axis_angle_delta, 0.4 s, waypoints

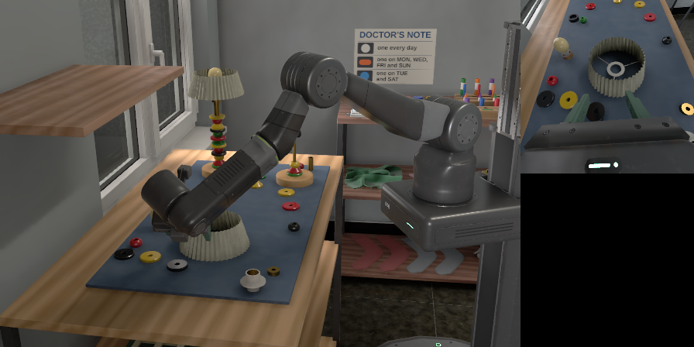R 692 41 86, -26 -66 -71, -93 36 1, 66. Base. Camera 838 1338 699, -22 -91 -34, -97 24 -2

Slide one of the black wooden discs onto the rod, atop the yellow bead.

position: 3.3 -0.4 -3.5; rotation: -0.05 -0.07 1.00 5.9
base: 0.0 0.0 0.0
